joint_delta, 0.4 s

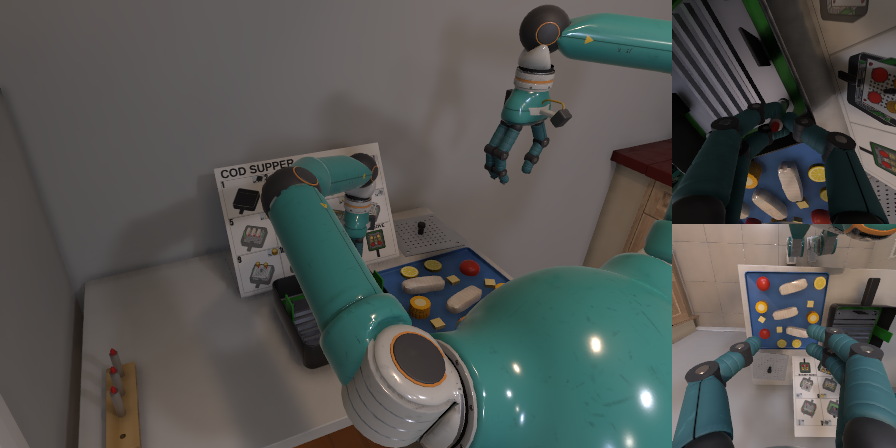R joints 9 146 48 103 -30 95 140, 321 -188 359, 0 0 -100, 0 100 0, 50, tips 0 -34 146, 12 33 147, -12 33 147. L joints 124 30 -104 68 -63 80 24, 539 16 67, -7 10 -99, 83 -55 -11, 0, tips 0 7 144, 12 -10 146, -12 1 142. Torso joints 437. Base. Camera -214 461 712, 75 -40 -52, -47 -88 0

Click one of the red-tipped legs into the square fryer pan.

R500500500500500500500501t500500500i500500500m500500500 L499500500500500500499508t500510497i500492499m500501500 B500500500
